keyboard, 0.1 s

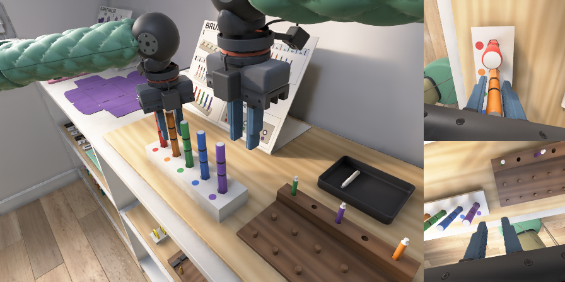R 36 225 338, 0 100 0, 65 0 -76, 24. L -112 318 511, 0 100 0, 90 0 43, 26. Camera 435, -4 56 83, 100 6 0

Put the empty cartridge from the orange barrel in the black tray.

L> f1 e12
